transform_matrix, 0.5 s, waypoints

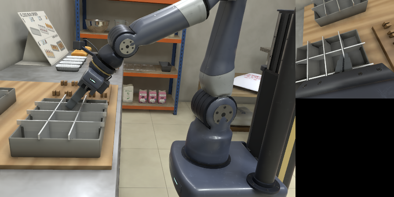R 486 51 67, 61 -1 -79, -1 -100 0, 2. Base. Camera 358 726 329, -11 -94 -33, -99 10 7
matrix: 0.792 -0.013 0.611 0.486 -0.010 -1.000 -0.009 0.051 0.611 0.001 -0.792 0.067; gripper: 0.002
base: 0.000 0.000 0.000

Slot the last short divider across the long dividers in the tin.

matrix: 0.791 -0.013 0.611 0.485 -0.010 -1.000 -0.008 0.050 0.611 0.000 -0.791 0.064; gripper: 0.013
